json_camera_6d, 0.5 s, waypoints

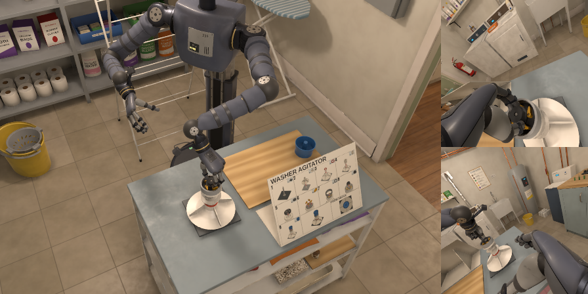R -286 -118 1689, 83 53 17, -30 70 -65, 96, tips 15 -12 123, 21 106 124, 4 106 125, -13 107 122, -28 104 102. L -36 128 1573, -2 68 74, -73 -51 45, 27, tips 16 -26 124, 23 -68 125, 6 -68 125, -10 -41 58, -21 -41 52. Base. Camera 1455, 2 -68 -73
{"right": {"position": [-0.286, -0.118, 1.689], "rotation": [0.463, -0.490, -0.739, -0.304, 0.695, -0.651], "gripper": 0.096, "thumb": [0.015, -0.012, 0.123], "index": [0.021, 0.106, 0.124], "middle": [0.004, 0.106, 0.125], "ring": [-0.013, 0.107, 0.122], "little": [-0.028, 0.104, 0.102]}, "left": {"position": [-0.036, 0.128, 1.573], "rotation": [-0.679, 0.535, -0.504, -0.734, -0.508, 0.450], "gripper": 0.027, "thumb": [0.016, -0.026, 0.124], "index": [0.023, -0.068, 0.125], "middle": [0.006, -0.068, 0.125], "ring": [-0.010, -0.041, 0.058], "little": [-0.021, -0.041, 0.052]}, "base": [0.000, 0.000, 0.000]}

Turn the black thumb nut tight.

{"right": {"position": [-0.286, -0.118, 1.689], "rotation": [0.463, -0.489, -0.739, -0.304, 0.696, -0.651], "gripper": 0.096, "thumb": [0.015, -0.012, 0.123], "index": [0.021, 0.106, 0.124], "middle": [0.004, 0.106, 0.125], "ring": [-0.013, 0.107, 0.122], "little": [-0.028, 0.104, 0.102]}, "left": {"position": [-0.038, 0.128, 1.574], "rotation": [-0.963, -0.211, 0.167, 0.268, -0.708, 0.653], "gripper": 0.012, "thumb": [0.016, -0.044, 0.119], "index": [0.022, -0.056, 0.122], "middle": [0.006, -0.057, 0.121], "ring": [-0.010, -0.042, 0.056], "little": [-0.021, -0.041, 0.052]}, "base": [0.000, 0.000, 0.000]}
